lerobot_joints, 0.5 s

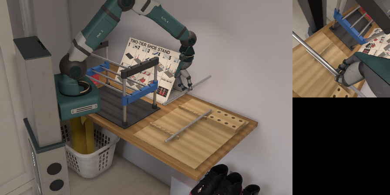R joints 9 33 96 51 -119, 568 -122 217, 21 -57 -80, -27 75 -60, 7, tips 15 36 124, 24 58 126, 6 58 125. Torso joints 698. Base. Camera -290 -1239 929, 43 76 -48, 88 -48 2
{"j1.pos": 9.5, "j2.pos": 33.2, "j3.pos": 95.6, "j4.pos": 51.0, "j5.pos": -119.1, "grip.pos": 7, "thumb_x.pos": 14.9, "thumb_y.pos": 35.8, "thumb_z.pos": 124.2, "index_x.pos": 23.5, "index_y.pos": 57.7, "index_z.pos": 125.9, "middle_x.pos": 5.9, "middle_y.pos": 58.2, "middle_z.pos": 125.1, "t1.pos": 697.9, "forward.pos": 0.0, "left.pos": 0.0, "turn_left.pos": 0.0}

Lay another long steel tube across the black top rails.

{"j1.pos": 7.8, "j2.pos": 23.7, "j3.pos": 91.5, "j4.pos": 64.4, "j5.pos": -111.5, "grip.pos": 0, "thumb_x.pos": 16.9, "thumb_y.pos": 47.2, "thumb_z.pos": 120.6, "index_x.pos": 22.3, "index_y.pos": 50.8, "index_z.pos": 123.7, "middle_x.pos": 5.7, "middle_y.pos": 53.8, "middle_z.pos": 123.1, "t1.pos": 697.9, "forward.pos": 0.2, "left.pos": 0.1, "turn_left.pos": 0.0}
